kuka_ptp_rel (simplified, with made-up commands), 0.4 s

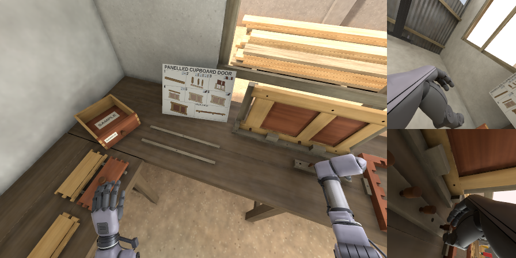R joints 18 38 59 -15 -62 21, 442 -743 51, -39 -51 -76, 79 -61 0, 24, tips 15 27 125, 22 67 126, 5 66 125, -11 40 66, -27 38 59. L joints -32 -3 116 -4 33 2, 397 260 172, 98 0 -17, -17 0 -98, 62, tips 15 -8 124, 24 -85 125, 5 -86 125, -14 -86 122, -36 -86 109. Torso joints 428. Base. Head -3 54. Camera 233 -4 752, 59 -3 -81, -5 -100 0

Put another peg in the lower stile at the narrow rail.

R: PTP_REL {A1 0.34, A2 -0.36, A3 -0.89, A4 -0.37, A5 0.50, A6 -0.11}
R: GRIP(20.7)
R: SET_thumb({thumb_x -0.1, thumb_y 2.8, thumb_z 0.0})
R: SET_index({index_x 0.2, index_y -3.1, index_z 0.0})
R: SET_middle({middle_x 0.0, middle_y -1.3, middle_z 0.6})
L: PTP_REL {A1 -0.03, A2 0.11, A3 0.05, A4 0.15, A5 -0.03, A6 -0.08}
L: GRIP(61.8)
